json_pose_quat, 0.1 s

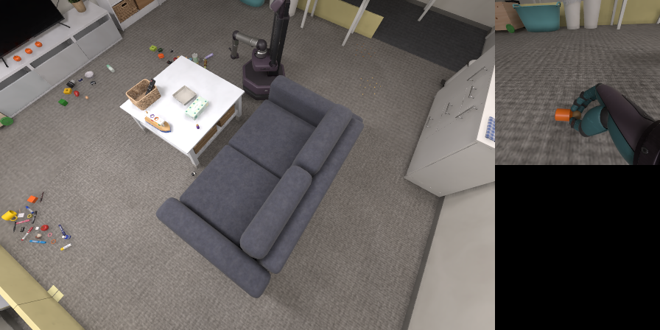R 355 -511 51, 38 -49 -79, -78 -63 1, 13, tips 15 34 124, 23 59 125, 6 64 125, -10 41 57, -22 41 52. Base. Camera 374 2000 2080, -5 -39 -92, -100 6 3
{"arm": {"position": [0.355, -0.511, 0.051], "rotation": [0.146, 0.853, -0.407, 0.291], "gripper": 0.013, "thumb": [0.015, 0.034, 0.124], "index": [0.023, 0.059, 0.125], "middle": [0.006, 0.064, 0.125], "ring": [-0.010, 0.041, 0.057], "little": [-0.022, 0.041, 0.052]}, "base": [0.000, 0.000, 0.000]}

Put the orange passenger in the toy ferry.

{"arm": {"position": [0.382, -0.488, 0.106], "rotation": [0.142, 0.888, -0.336, 0.278], "gripper": 0.000, "thumb": [0.015, 0.042, 0.122], "index": [0.023, 0.057, 0.124], "middle": [0.006, 0.056, 0.122], "ring": [-0.011, 0.042, 0.056], "little": [-0.021, 0.042, 0.051]}}
